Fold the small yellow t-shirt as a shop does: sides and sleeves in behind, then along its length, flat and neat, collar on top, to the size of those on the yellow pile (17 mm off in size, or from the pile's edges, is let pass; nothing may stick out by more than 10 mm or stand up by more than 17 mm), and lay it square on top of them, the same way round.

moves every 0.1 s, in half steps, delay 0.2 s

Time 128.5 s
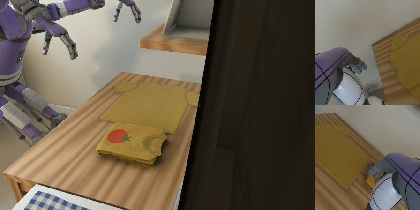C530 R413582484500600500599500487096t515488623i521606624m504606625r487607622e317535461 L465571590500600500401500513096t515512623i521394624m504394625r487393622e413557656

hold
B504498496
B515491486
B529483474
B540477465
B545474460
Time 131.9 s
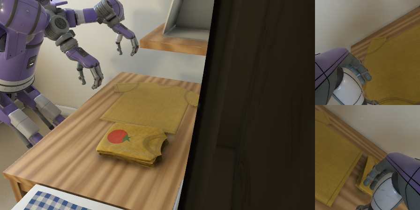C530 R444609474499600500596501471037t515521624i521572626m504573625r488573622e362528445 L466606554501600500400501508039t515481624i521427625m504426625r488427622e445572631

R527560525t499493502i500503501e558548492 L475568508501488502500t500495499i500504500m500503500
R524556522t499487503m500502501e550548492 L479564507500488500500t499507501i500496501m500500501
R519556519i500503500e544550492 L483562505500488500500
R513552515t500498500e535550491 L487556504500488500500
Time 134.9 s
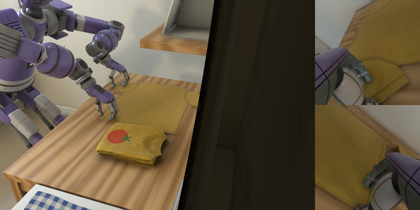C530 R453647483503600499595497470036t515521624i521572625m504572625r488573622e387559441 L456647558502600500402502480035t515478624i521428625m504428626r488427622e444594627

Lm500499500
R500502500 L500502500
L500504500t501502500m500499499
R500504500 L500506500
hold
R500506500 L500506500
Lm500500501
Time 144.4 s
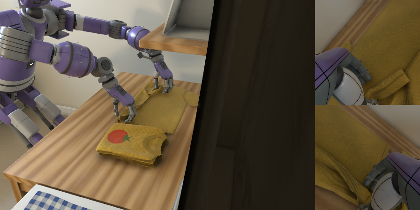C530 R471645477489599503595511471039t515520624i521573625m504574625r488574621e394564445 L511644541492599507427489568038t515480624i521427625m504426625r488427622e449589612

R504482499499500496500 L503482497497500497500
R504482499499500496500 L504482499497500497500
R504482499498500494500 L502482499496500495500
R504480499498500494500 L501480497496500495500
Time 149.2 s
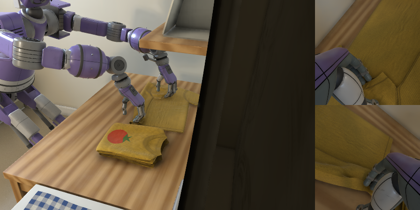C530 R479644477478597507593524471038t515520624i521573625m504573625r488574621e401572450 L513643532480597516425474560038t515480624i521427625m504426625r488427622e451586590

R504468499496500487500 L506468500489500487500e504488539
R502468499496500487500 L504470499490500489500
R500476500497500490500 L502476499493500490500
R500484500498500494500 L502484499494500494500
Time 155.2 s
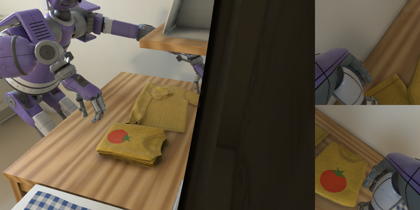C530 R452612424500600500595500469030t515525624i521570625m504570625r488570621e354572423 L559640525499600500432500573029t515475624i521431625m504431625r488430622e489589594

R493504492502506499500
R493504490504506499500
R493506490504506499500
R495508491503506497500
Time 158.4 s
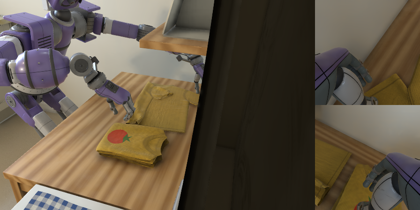C530 R474621445505598520597499477030t515525624i521570625m504570625r488570621e376576421 L559640525500600500432500573029t515475624i521431625m504431625r488430622e489589594

R510490499490496501500e515470500
R506490498490498503500e513470500
R505492496492500502500e511474501
R504492492492500502500e509472501
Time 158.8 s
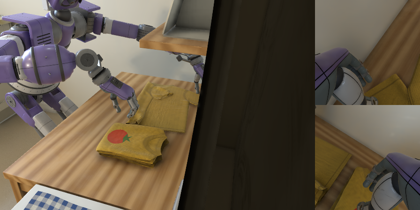C530 R477619446503599512598500480030t515525624i521570625m504570625r488570621e380573421 L559640525499600500432500573029t515475624i521431625m504431625r488430622e489590594

R501492491490498503500e507474502 Le500498500
R501492491490498503500e505440509
R501492491492500502500e509410514
R501490491494502500500e509398522
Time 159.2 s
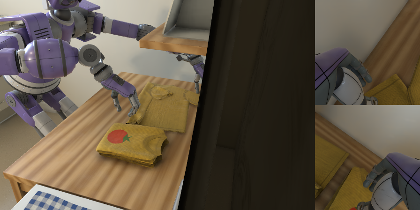C530 R477618444501600506598500481030t515525624i521570625m504570625r488570621e382564421 L559640525499600500432499573029t515475624i521431625m504431625r488430622e489589594

R498496492494502502500e510412526
R498494492
R498496492496500501500e490662463
Re487626466 Le501494502
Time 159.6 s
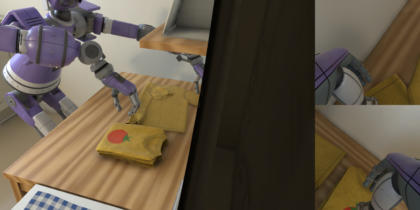C530 R477616442500600502598500480030t515525624i521570625m504570625r488570621e384547426 L559640525499600500432500573029t515475624i521431625m504431625r488430622e490589594

R490488474496506499500
L500494500499500498500
hold
L503502501
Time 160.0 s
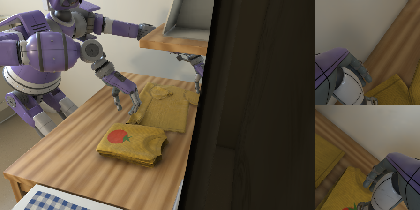C530 R477615441500600500598500480030t515525624i521570625m504570625r488570621e382563422 L559640525500600500432500573029t515475624i521431625m504431625r488430622e490589594

hold
hold
R499500498
R498500494500502500500
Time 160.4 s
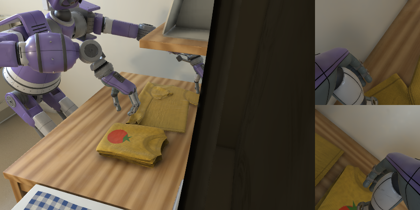C530 R477616441500600500598500480030t515525624i521570625m504570625r488570621e382563422 L559640525500600500432500573029t515475624i521431625m504431625r488430622e490589594

R494498487
R490494482497504499500
R488492476497506499500e485494500
R487492473497506499500e482486502
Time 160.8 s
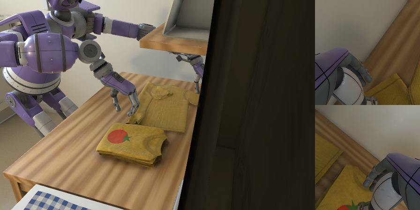C530 R476615439500600500598500479030t515525624i521570625m504570625r488570621e380563421 L559640525500600500432500573029t515475624i521431625m504431625r488430622e490589594

R485490467495508497500e477490501
R479490461495510497500e471494501
R476490459497510497500e469494502
R474488458499510496500e467498502
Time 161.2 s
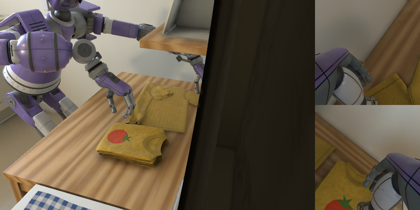C530 R473613433502600497596497473030t515525624i521570625m504570625r488570621e375561422 L559640525500600500432500573029t515475624i521431625m504431625r488430622e490589594

R471488457498512494500e461504502
R469492455498514494500e459508503
R466494454498514494500e459506505
R467496456501514496500e459508505
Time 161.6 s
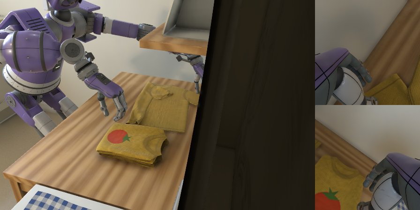C530 R468611423505600495593493465030t515525624i521570625m504570625r488570621e367562422 L559640525500600500432500573029t515475624i521431625m504431625r488430622e490589594

R466498460504512492500e458520505
R468504464506512492500e456528506
R469510470508514491500e464532507
R474514477510514493500e469536508
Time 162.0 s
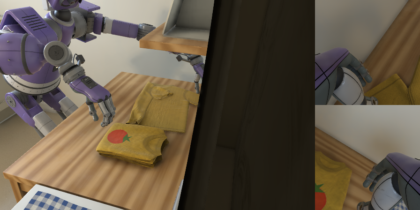C530 R460610414510599496589489456030t515525624i521570625m504570625r488570621e357566423 L559640525500600500432500573029t515475624i521431625m504431625r488430622e490589594

R480518483514512491500
R486524490516512491500
R494528500520512489500e485554505 Le500502500
R503532510524512490500e497566505
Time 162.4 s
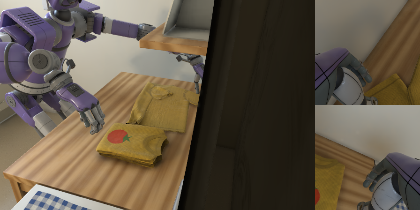C530 R456614410517599504584488446030t515525624i521570625m504570625r488570621e351574424 L559640525500600500432500573029t515475624i521431625m504431625r488430622e490589594

R518534524530510488500e508572504
R531538536532506490500e518566503
R540534546531502492500e532564502
R551524555529498491500e540556502
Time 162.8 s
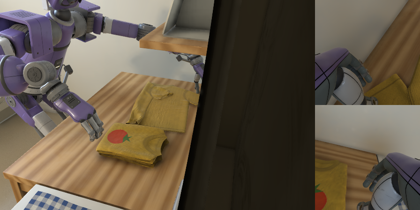C530 R458621414525595521578493438030t515525624i521570625m504570625r488570621e352588425 L559640525500600500432500573029t515475624i521431625m504431625r488430622e490589594

R561516566527496491500e551550501
R567510577525492494500e561542499
R572500586523488495500e570534501
R575492596520484496500e576524501
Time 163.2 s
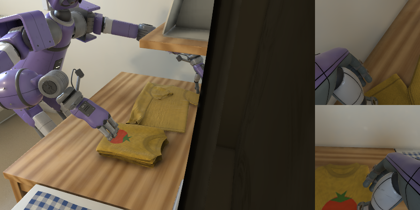C530 R470625428529586541579502439030t515525624i521570625m504570625r488570621e364599425 L559640525500600500432500573029t515475624i521431625m504431625r488430622e490589594

R573484603516480497500e583516503
R569476604512480498500e585502502
R567470611508478498500e590490505
R559468611502476499500e588480507
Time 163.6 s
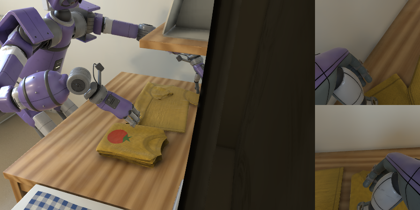C530 R485623450524579556587508451030t515525624i521570625m504570625r488570621e382603426 L559640525500600500432500573029t515475624i521431625m504431625r488430622e490589594

R548468604496478501500e585470509
R543466602494478502500e583460511
R535466596490478503500e580452514
R529468590486480502500e574444516
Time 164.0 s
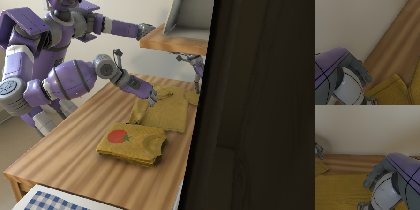C530 R497616474514579560594509467030t515525624i521570625m504570625r488570621e401596428 L559640525500600500432500573029t515475624i521431625m504431625r488430622e490589594

R522474581482482504500e567438518
R516476568480486504500e557436520
R513478559478488503500e554432525
R511482549475490502500e546430525
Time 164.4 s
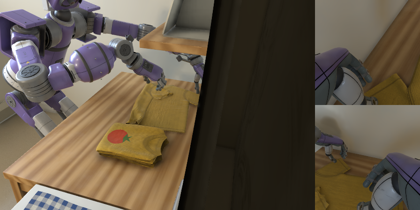C530 R502610492503586552598509480030t515525624i521570625m504570625r488570621e416583432 L559640525500600500432500573029t515475624i521431625m504431625r488430622e490589594

R508484539475492502500e538432526
R505486530475494502500e532434528
R506486519477496501500e526434527
R506488513477498501500e519438527
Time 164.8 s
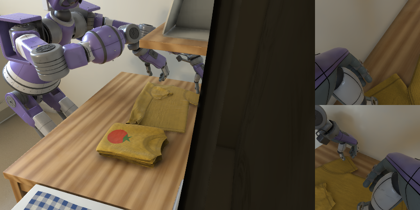C530 R504606502498594535599507485030t515525624i521570625m504570625r488570621e425568438 L559640525500600500432500573029t515475624i521431625m504431625r488430622e490589594

R504488507477498499500e515442527
R505488503479500498500e510448524
R504488499480502498500e507454523
R504488494483502499500e505458522
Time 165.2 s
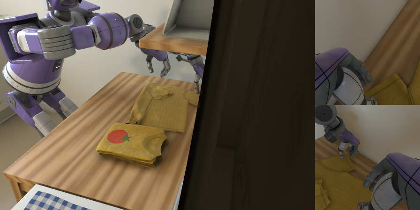C530 R505604503498598518599505486030t515525624i521570625m504570625r488570621e428556444 L559640525500600500432500573029t515475624i521431625m504431625r488430622e490589594

R504490492483502499500e502460520
R502490493487502498500e501468516
R501492496489502499500e502478514
R503494495492502501500e501484510
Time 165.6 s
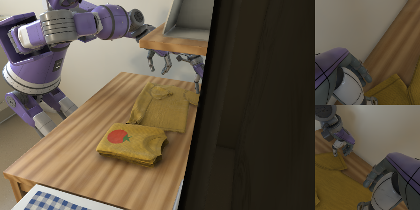C530 R506602502499600505599501484030t515525624i521570625m504570625r488570621e429547449 L559640525500600500432500573029t515475624i521431625m504431625r488430622e490589594

R503496497496500499500
R502498499497500499500
hold
hold
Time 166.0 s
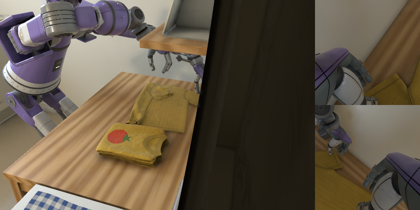C530 R506601501500600500599500483030t515525624i521570625m504570625r488570621e429545450 L559640525500600500432500573029t515475624i521431625m504431625r488430622e490589594

R503506495
R506512487
R515522474
R521532466
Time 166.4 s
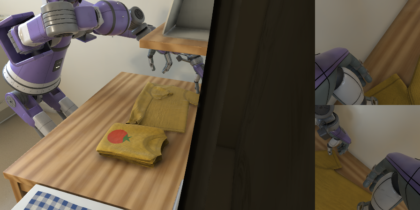C530 R507602500500600500598500483030t515525624i521570625m504570625r488570621e429546450 L559640525500600500432500573029t515475624i521431625m504431625r488430622e490589594

R526542458 L500502500
R532550450e503528491 L502502499
R535554447 L502504499
R537558444
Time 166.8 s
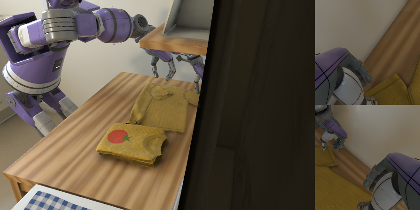C530 R512609492500600500599500483030t515525624i521570625m504570625r488570621e430552447 L559640525500600500432500573029t515475624i521431625m504431625r488430622e490589594

R536560442 L500502500
R537562440 L500502500
R535560445 L502504499
R533560447e512540505 L502504499
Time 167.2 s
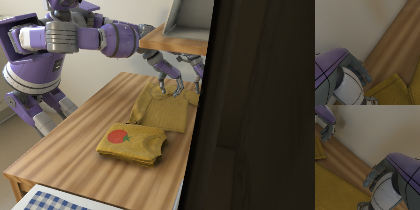C530 R520622480500600500598500483030t515525624i521570625m504570625r488570621e432561446 L559641525500600500432500573029t515475624i521431625m504431625r488430622e490589594

R530556455e513534508 L500504500
R525550460e511530509 L500504500
R518544471 L500504500
R513536481 L500504500
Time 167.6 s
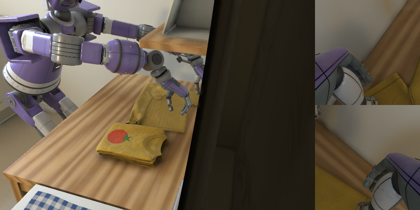C530 R527635469500600500598500483030t515525624i521570625m504570625r488570621e434569447 L560642525500600500432500573029t515475624i521431625m504431625r488430622e490590594

R507530489 L500508500
R504524494 L500510500
R504522499 L500514500
R502522499 L500516500
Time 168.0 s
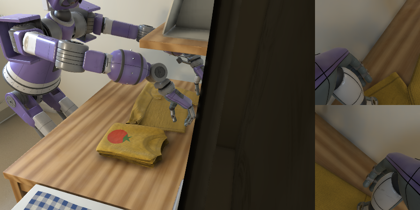C530 R529642465500600500598500483030t515525624i521570625m504570625r488570621e436574449 L560643525500600500432500573029t515475624i521431625m504431625r488430622e489590593

R501520497 L500518500
R499516498 L500516500
R500512500 L500512500
R500508500 L500508500
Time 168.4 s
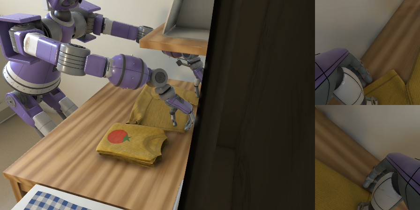C530 R530647465500600500598500483030t515525624i521570625m504570625r488570621e436577449 L560647525500600500432500573029t515475624i521431625m504431625r488430622e489592593

L500506500
hold
hold
R498504501t500506500i500495500m500495500r500496500 L499504503t500494500i500505500m500505500r500506500
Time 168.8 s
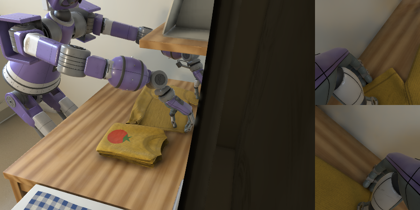C530 R530647465500600500598500483030t515524624i521570625m504570625r488570621e436577450 L560647525500600500432500573030t515475624i521431625m504431625r488430622e489593592

R496504501 L497504505
R494504500i500495500m500494500 L496504506i500506500m500505500r500506500
R494504500t501505500i500495500m500494500r500496500 L496504506t500495500i500506500m500505500r500506500
R494504500t501504500i500495500m500494500r500496500 L496504506t500496500i500506500m500505500r500506500
R494504500t500504500i500495500m500494500 L496504506t500496500i500506500m500505500r500506500
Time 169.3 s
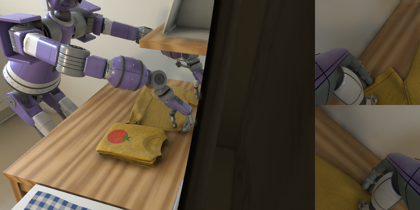C530 R529647465500600500598500483020t514530624i521565625m504564626r488566621e435577449 L559647526500600500432500573019t515470624i521436626m504436625r488436622e489593594

R494504500t500504500i500494500m500494500r500496500 L496504506t500496500i500506500m500505500r500506500
R494504500t500504500i500494500m500494500r500496500 L496504506t500496500i500506500m500505500r500506500
R494504500t500504500i500494500m500494500 L496504506t500496500i500506500m500506500r500506499
R494504500t500504500i500494500m500494500r500496500 L496504506t500496500i500507499m500506500r500506499
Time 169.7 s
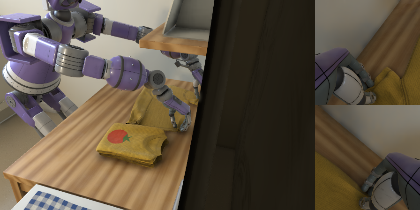C530 R527647465500600500598500483008t515534624i521558626m504557626r488562621e435576448 L558647527500600500432500573008t515465624i521443626m504442626r488443622e489593596

Rt500504500i500494499m500494499r500496500 Lt500495500i500507499m500506500r500506500
R498504501t500504500i500493498m500494499r500496500 Lt500494500i500507498m500506499
Rt500506500i500493498r500496500 Lt500493499m500507499r500504500
Rt501508497m501496498r500494500 Lt500490497i499507498m500504498
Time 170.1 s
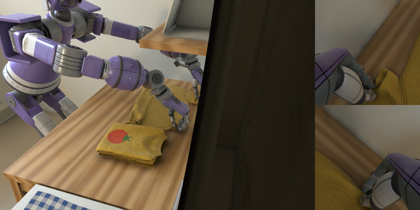C530 R527647465500600500598500483000t515537625i521553626m504551626r488557621e434576447 L557647527500600500432500573000t515463625i521448626m504448626r488450622e489593597

Rt502523490i498485494m501491495r500492500 Lt502475490i498515494m501508496
Rt504536482i497477490m502487493 Lt504463481i497523489m501512493
Rt505540479i497475488m501486493 Lt505459478i497525488m501513493
hold
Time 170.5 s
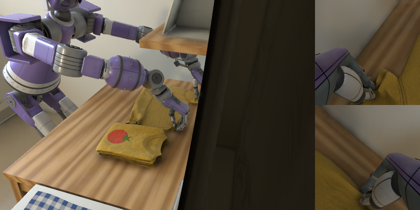C530 R527647465500600500598500483000t515537625i520551626m504550626r488550621e434576447 L557647527500600500432500573000t515462625i521449626m504450626r488453622e489593597

Rm503489494
Rt505541478m501488493
hold
hold
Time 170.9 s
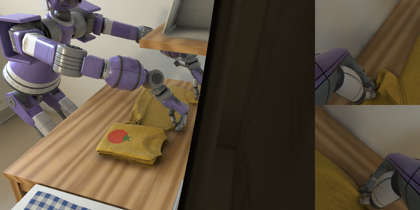C530 R527647465500600500598500483000t516538625i522551626m504548626r488547621e434576447 L557647527500600500432500573000t516462625i522449626m507450626r488454622e489593597

R500502500 L498500501
R500500500499500498500i496475487 L498492501500500500500
R498496501 L498484501497500499500
R497494499499500498500 L498478501497498497500
R497492499499500496500 L494474502497496497500
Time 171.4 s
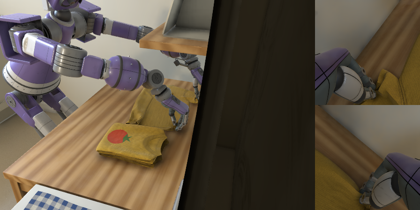C530 R526647465501600500598499483000t516539625i522552626m504548626r488547621e434576447 L557645527501600499432501573000t516462625i522449626m507450626r488454622e489592598

R498490501 L492472501497496499500e500482519
R498490501501500496500 L490470503497494499500
R498490501501500496500 L489470504497494497500
R496488501499500496500e494490494 L484470503497492497500
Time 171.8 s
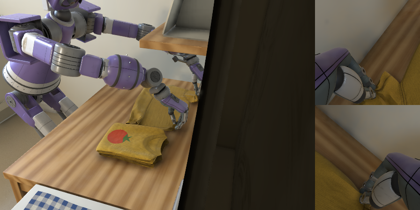C530 R526645465504600499598496483000t516539625i522552626m504548626r488547621e432575445 L556639528503600497429504571000t516462625i522450626m507450626r488454622e488589602

R494488502499500496500e494488494 L482468504497488497500
R494490500498500494500e489488491 L478468505497486497500
R492490501500500494500 L474470504497484497500
R492490502501498496500 L471472507497482497500
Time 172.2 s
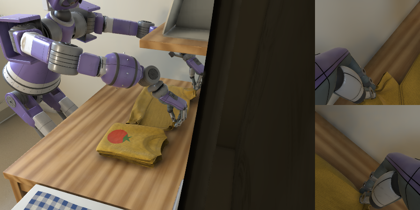C530 R525642465507600498598492483000t516539625i522552626m504548626r488547621e431573444 L552632529506600495424508564000t516462625i522450626m507450626r488454622e488587608

R492490501499500496500 L467474508497480497500
R490490501498500494500 L463476508497478497500
R489492504498500494500 L460478507499476496500
R488494502500500494500 L456482508499474496500
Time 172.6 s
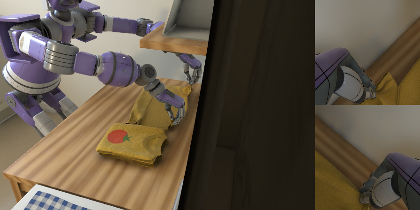C530 R523640466511599498598489483000t516539625i522552626m504548626r488547621e428572441 L545627530510599494415512552000t516462625i522450626m507450626r488454622e486585614

R490496501500500494500 L459484509496474495500
R492498502 L474492504497484497500
L492498501500494500500
hold
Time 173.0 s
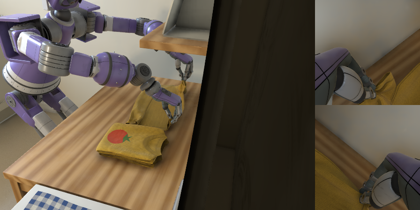C530 R521639466515599498597485483000t516539625i522552626m504548626r488547621e426572439 L537623532515599494408516537000t516461625i522450626m507450626r488454622e485585616

hold
hold
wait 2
R496500499499500498500 L480498504499488498500
R490498501499500496500 L458496507499474496500
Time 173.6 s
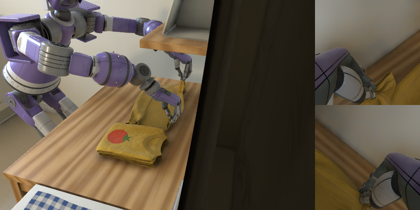C530 R521639466515599498597485483000t516539625i522552626m504548626r488547621e426572439 L537623532514599494408515536000t516461625i522450626m507450626r488454622e485585616

R486498502498500494500 L451496510500470494500e503500495
R486498502498500494500 L451500510500470494500e505500488
R488502502500500494500 L452506509498472494500
R489502504500500494500 L454510506500472494500
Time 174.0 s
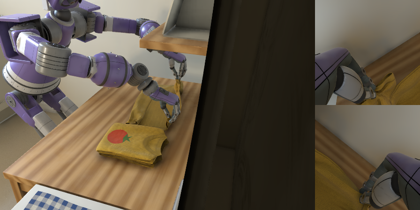C530 R519639466518598497597481483000t516539625i522552626m504548626r488547621e423573437 L529622533518598496404519520000t516461625i522450626m507451626r488454622e485586615

R488504502498500494500 L458514507501472496500
R488506502498500494500 L460518507501474496500
R490508501498500494500 L460522507501476496500
R492508501498500494500 L464522505501478496500
